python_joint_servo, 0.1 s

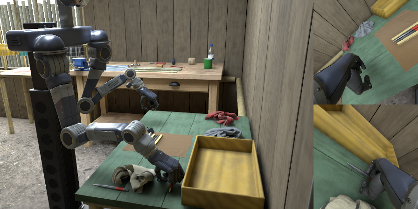R joints 25 25 -11 76 15 -60 -15, 589 -315 1, 7 1 -100, 100 -2 7, 12, tips 18 28 106, 18 66 107, 6 43 74, -10 40 66, -22 39 59. L joints 58 -19 -35 133 6 -84 -27, 347 241 78, 0 1 -100, -100 0 0, 11, tips 17 -29 107, 17 -65 108, 6 -44 74, -10 -40 66, -21 -39 59. Torso joints 569. Base. Camera 776 -1149 580, -26 92 -30, 97 26 -2
right.servo_j([0.432, 0.430, -0.187, 1.323, 0.258, -1.050, -0.261])
right.gripper.move(0.012)
right.move_thumb(0.018, 0.028, 0.106)
right.move_index(0.018, 0.066, 0.107)
right.move_middle(0.006, 0.043, 0.074)
right.move_ring(-0.010, 0.040, 0.066)
right.move_little(-0.022, 0.039, 0.059)
left.servo_j([1.018, -0.324, -0.610, 2.325, 0.099, -1.473, -0.470])
left.gripper.move(0.011)
left.move_thumb(0.017, -0.029, 0.107)
left.move_index(0.017, -0.065, 0.108)
left.move_middle(0.006, -0.044, 0.074)
left.move_ring(-0.010, -0.040, 0.066)
left.move_little(-0.021, -0.039, 0.059)
torso.move(0.569)
base.move(0.000, 0.000, 0.000)

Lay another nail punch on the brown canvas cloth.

right.servo_j([0.432, 0.429, -0.187, 1.320, 0.258, -1.046, -0.262])
right.move_thumb(0.018, 0.027, 0.107)
right.move_middle(0.006, 0.044, 0.074)
right.move_ring(-0.010, 0.041, 0.066)
right.move_little(-0.021, 0.039, 0.059)
left.move_thumb(0.017, -0.028, 0.106)
left.move_index(0.018, -0.066, 0.107)
